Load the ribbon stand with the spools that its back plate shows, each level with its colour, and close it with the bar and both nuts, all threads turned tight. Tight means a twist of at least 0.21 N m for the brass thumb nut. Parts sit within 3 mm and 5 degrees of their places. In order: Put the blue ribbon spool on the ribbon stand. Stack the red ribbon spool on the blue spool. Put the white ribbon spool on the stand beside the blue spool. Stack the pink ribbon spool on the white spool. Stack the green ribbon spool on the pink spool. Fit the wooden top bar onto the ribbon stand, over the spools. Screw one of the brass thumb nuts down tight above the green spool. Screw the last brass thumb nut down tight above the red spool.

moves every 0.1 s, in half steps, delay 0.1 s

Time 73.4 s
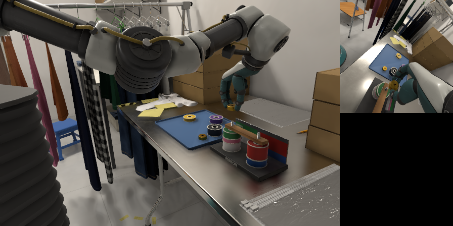C520 R547558419499600500458499591023t515527624i524565626m507565625r490542557l478541552e488515364

R495496497499502498500
hold
hold
hold
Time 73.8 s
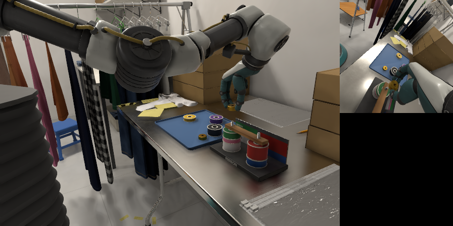C520 R547558419500600500459500591023t515527624i524565626m507565625r490542557l478541552e488515364

hold
hold
R494494500
hold
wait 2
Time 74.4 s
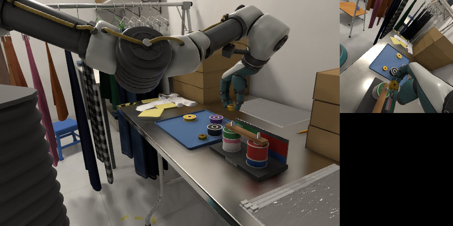C520 R546558419500600500459500591023t515527624i524565626m507565625r490542557l478541552e488515363

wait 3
R497508499
R497522499
R498536501
R496538501
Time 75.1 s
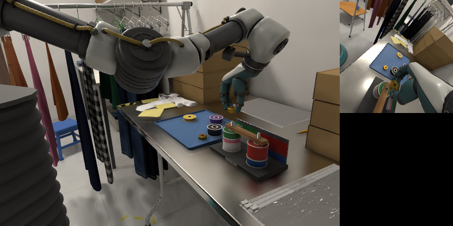C520 R547562419500600500459500591023t515527624i524565626m507565625r490542557l478541552e487516365

R496528499
R495512497
R495506497
R496504499
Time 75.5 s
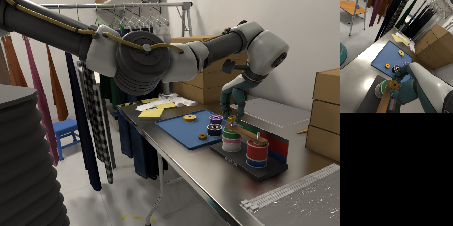C520 R547568419500600500459500591023t515527624i524565626m507565625r490542557l478541552e487517366

hold
hold
hold
hold
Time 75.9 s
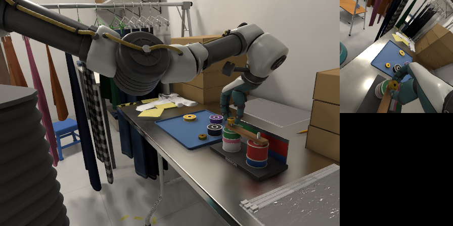C520 R547569419500600500459500591023t515527624i524565626m507565625r490542557l478541552e487517367

hold
hold
R495500497
R496502499
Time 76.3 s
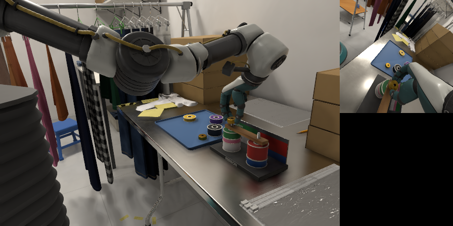C520 R547569419500600500459500591023t515527624i524565626m507565625r490542557l478541552e487517367

R496504499
R497502499500504500500
R499500496500528500500
R497498497499556498500
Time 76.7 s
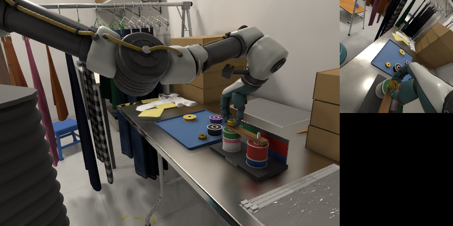C520 R547570419500600500471500596023t515527624i524565626m507565625r490542557l478541552e486519364

R495498497499570498500
R495498497500574500500
R497498499502578499500t502506499
R496498499502578499500t501502500i500498500m500499500
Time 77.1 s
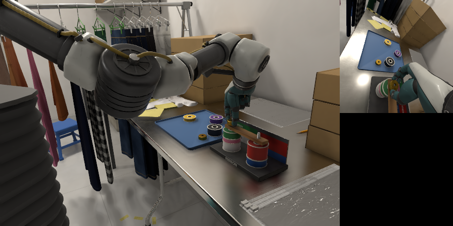C520 R547570419500600499525500597023t514527624i524565626m507565625r490542557l478541552e482522345

R496498499502576499500t500499500i500501500m500501500
R496496501502566499500t500497500i500503500m500503500
R498496501500538500500t500495500i500505500m500504500
R498498501t501494500i499506500m500506500r500499502l500499502
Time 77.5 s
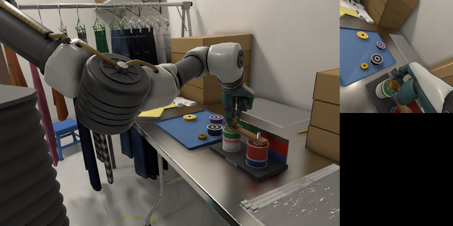C520 R547570419500600500558500581029t514524624i525569626m507568625r490542557l478541552e479525339

Rt501498500r501497504l500498505
R496500508m500502500r500498506
R496498527r500500504
R497498543i500499500r500500502l501500502
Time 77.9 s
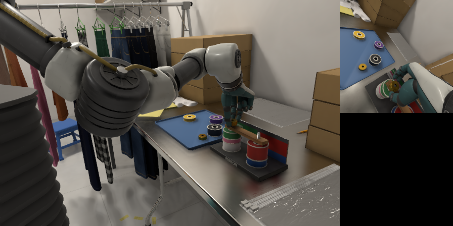C520 R546571422500600500559500581039t514518624i524573626m507572626r490540562l478539557e478527343

R505496547r500500502
R518496542r500500502l501500502
R538496526t499509500r500500502
R545496502t496510500r500500502l500500502
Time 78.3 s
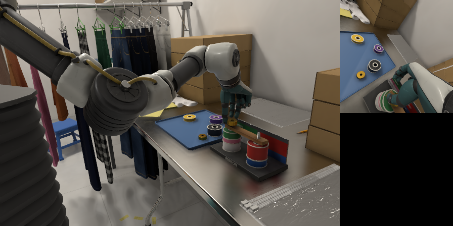C520 R550571429499600500559500581039t521518625i524572626m507572626r490540564l479539558e477531356

R535496472t493508499
R515496451t493503499
R488496451t495498500
R469496468t498494501
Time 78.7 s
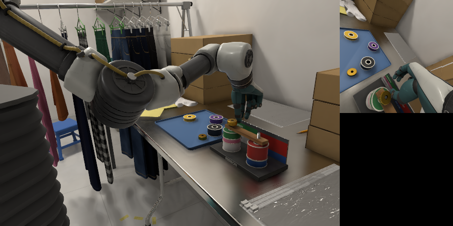C520 R554571422500600500559500581028t512529623i524572626m507572626r490540566l478539560e479528350

R458496486t500493501
R459498505t503492501
R468498523t507494501
R482496535t509498501
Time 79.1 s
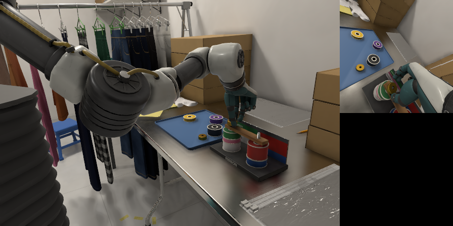C520 R547571421500600500559500581040t508517624i524572626m507572626r490540566l478539560e478528345

R497496543t509503500
R517496539t507508500
R536496526t503510499
R543496503t499509499
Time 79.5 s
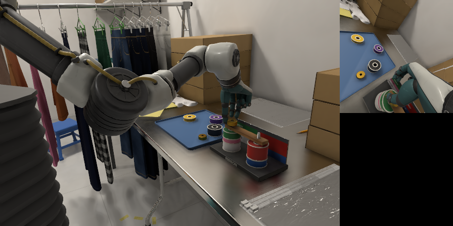C520 R551571429499600500559500581036t522521624i524572626m507572626r490540566l478539560e477531356

R533496472t495506499
R514496453t495503500
R489498453t494498500
R469498464t495492501
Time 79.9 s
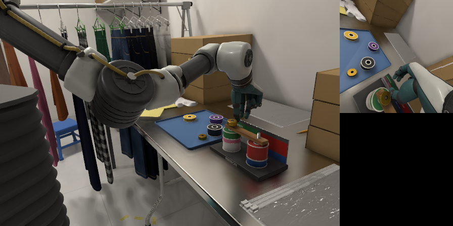C520 R554570423500600500559500581024t516533622i524572626m507572626r490540566l478539560e479528351

R456500474t498488502
R455498485t502486503
R465496495t505490502
R483496499t503496501
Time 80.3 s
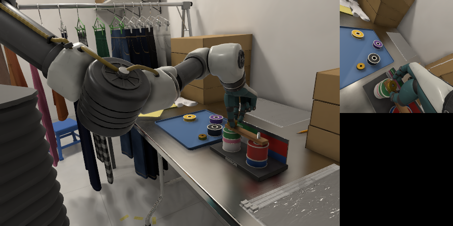C520 R547571419500600500559500581038t514519625i524572626m507572626r490540566l478539560e479525340

Rt501501500
Rt500503500
R497496499
R496496499
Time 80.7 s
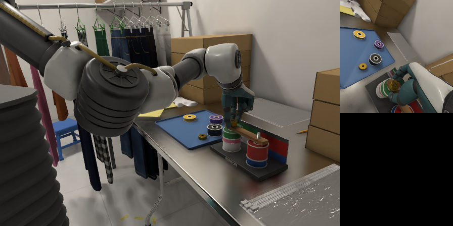C520 R547571419500600500559500581037t515520625i524572626m507572626r490540566l478539560e478525339

hold
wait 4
R500496500
hold
hold
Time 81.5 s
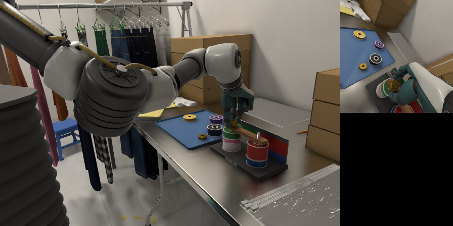C520 R547571419500600500559500581036t515521625i524572626m507572626r490540566l478539560e479525340

hold
R498498520
R498498540
R504498551
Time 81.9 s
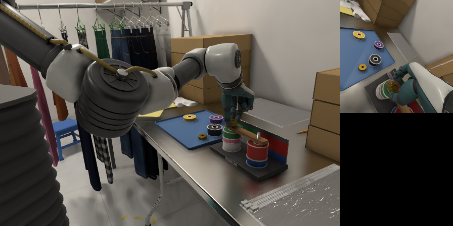C520 R547571422499600500559500581040t514517625i524572626m507572626r490540566l478539560e477529345

R513496546t501505499
R531496532t500511499
R545496510t497513498
R542496480t494510498
